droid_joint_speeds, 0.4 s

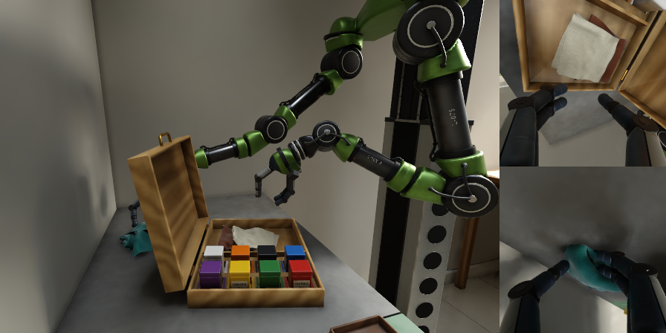R joints -13 45 32 5 -20 -148, 807 8 29, 25 47 -85, -96 22 -16, 40, tips 0 -28 145, 12 29 146, -12 29 146. L joints -28 -25 141 -24 -58 -143, 409 91 143, 37 -19 -91, 93 9 36, 45, tips 0 32 146, 12 -30 147, -12 -31 147. Torso joints 618. Base. Camera 530 827 399, -8 -97 -22, -100 9 0

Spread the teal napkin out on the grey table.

[-0.01, 0.01, -0.02, -0.01, 0.01, 0.01, 0.78, 0.000, 0.016, -0.001, 0.000, -0.014, 0.000, 0.000, -0.014, 0.000, 0.00, 0.00, 0.00, 0.00, 0.00, 0.00, 0.65, 0.000, 0.000, 0.000, 0.000, 0.000, 0.000, 0.000, 0.000, 0.000, 0.000, 0.000, 0.000, 0.000]
